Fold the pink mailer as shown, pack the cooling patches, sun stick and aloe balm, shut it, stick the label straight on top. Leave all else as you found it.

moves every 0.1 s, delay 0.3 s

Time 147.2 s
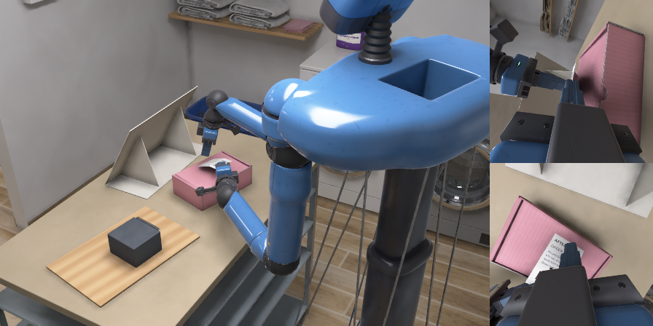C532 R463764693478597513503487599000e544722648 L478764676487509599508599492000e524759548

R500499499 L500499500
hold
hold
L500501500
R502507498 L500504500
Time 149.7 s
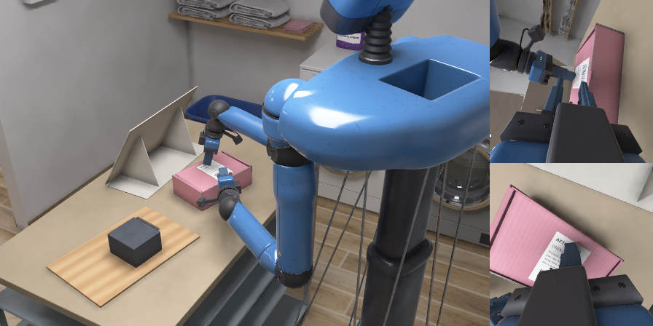C532 R464772692478597512502488599000e547725646 L480763658486510599508599491030e532759534

R508512493497500496500
R502509498497500496500
R500502500498500496500
R501497498498500495500
R505492495498500496500
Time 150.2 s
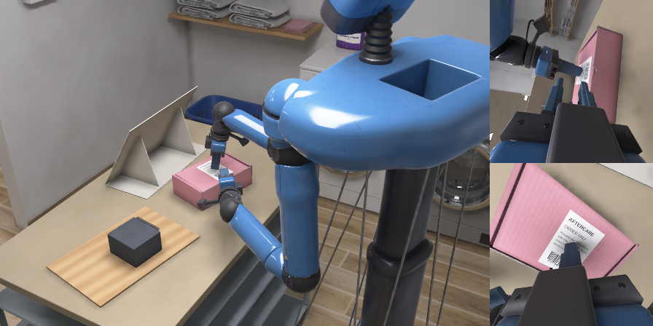C532 R471773684484598508501492600000e550731643 L481760653486510599508599491030e535758530

R514492487498500497500
R521498479
R516506483
R508511492500500499500
R502509498
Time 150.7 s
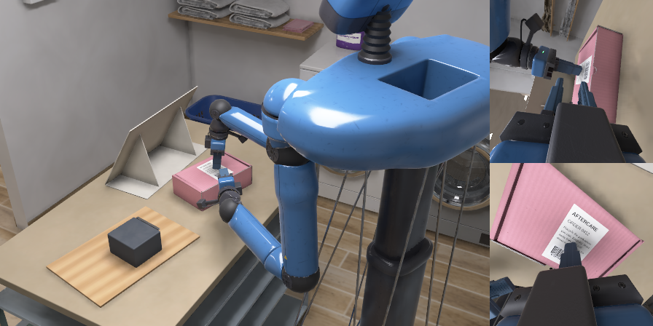C532 R474771681492600504501496600000e549730643 L481760653487510599508599491030e535758530

hold
hold
hold
hold
L499501501
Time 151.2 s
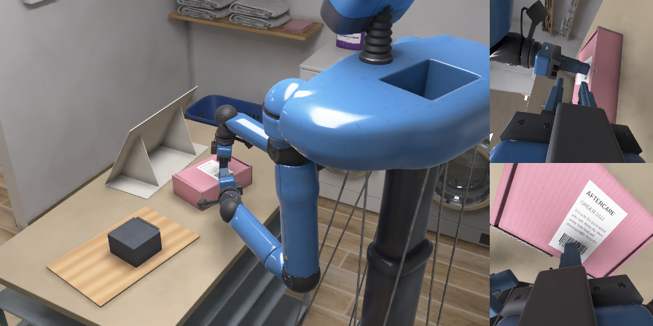C532 R479774677493600504501496600000e553734640 L481760653487510599508599491030e535758530

hold
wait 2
R500492502500500502510 L500498496500500500503
R500481505500500504520 L501496492500500500508
R503474512504500508500 L502495488
R507474519507500512537 L502494485500500500514
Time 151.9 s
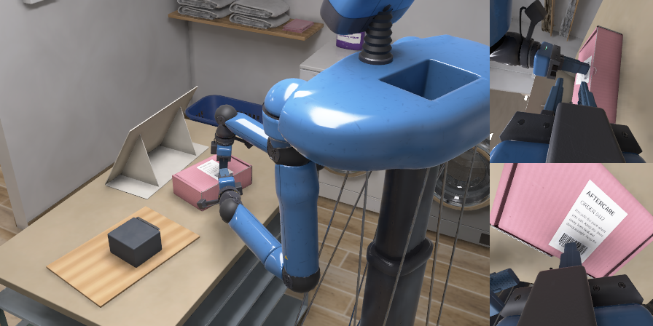C532 R479774677493600504501496600000e553734640 L481760653487510599508599491030e535758531

R508477523506500509500 L503493484
R507480524504500504518 L503493484500500500503
R505484521 L501494488
R504490515 L500497491
R502495508 L500498496
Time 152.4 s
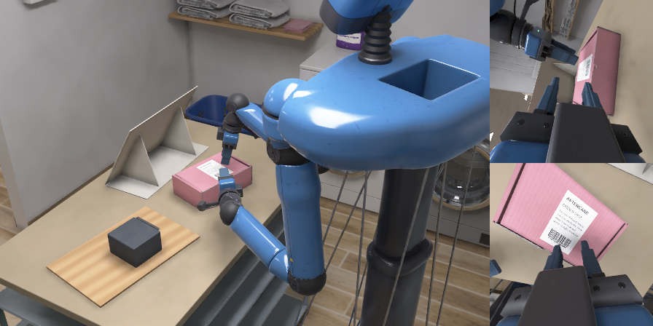C532 R481762684479597511501489599037e557737642 L482757646487510599508599491044e539757527

hold
hold
L501500499
hold
hold
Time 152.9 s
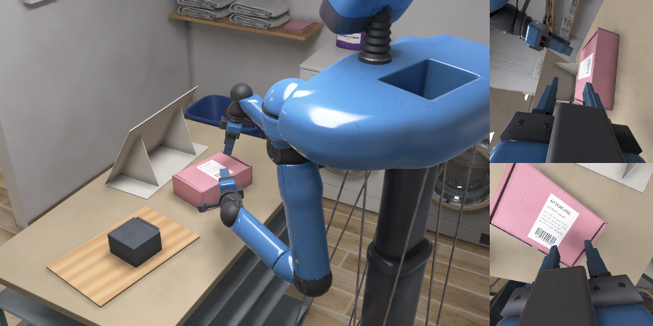C532 R483757691478597513502487599047e557735645 L482756642487510599508599491047e542756525

hold
hold
hold
hold
hold
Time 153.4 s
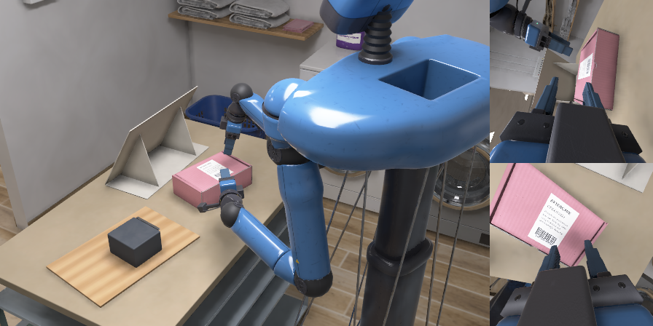C532 R483757691478597513502487599047e557735645 L482756642487510599508599491047e543756524

hold
hold
hold
hold
hold
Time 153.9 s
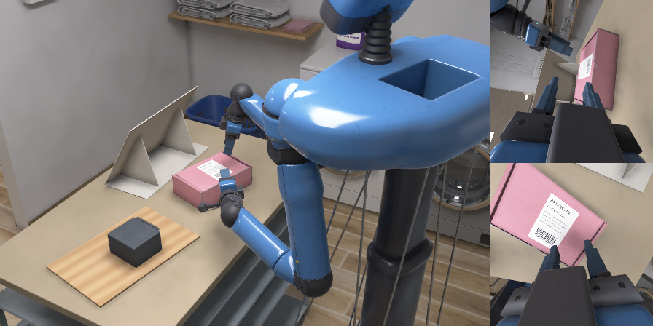C532 R483757691478597513502487599047e557735645 L482756642487510599508599491047e543756524

done
